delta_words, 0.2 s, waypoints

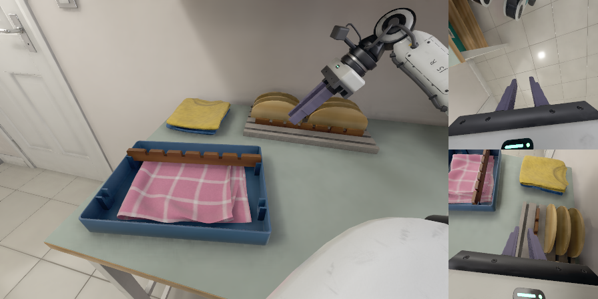R 201 254 480, -56 82 12, 21 1 98, 23. L -476 240 -51, -8 98 18, -40 14 -91, 34. Base. Head -37 38. Camera 333, 0 61 79, 100 0 0

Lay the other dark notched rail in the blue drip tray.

R right 39 down 6 away 21 cw 1 tipright 1 L right 0 B500500500
